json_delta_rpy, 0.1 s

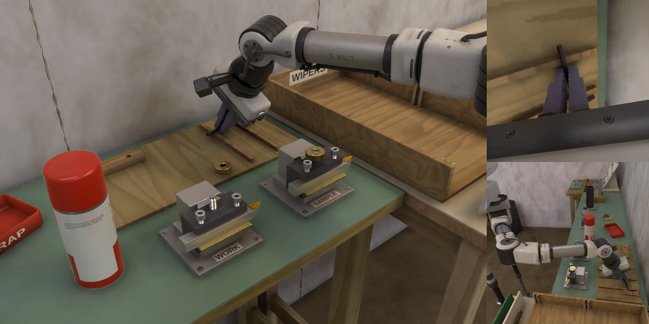R 866 -315 827, 50 -4 -86, 86 -6 50, 5. Base. Camera 291 246 1267, 57 -61 -55, -74 -67 -2

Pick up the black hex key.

{"arm": {"position": {"x": -0.1, "y": -0.1, "z": 9.5}, "grip": 0.00}}
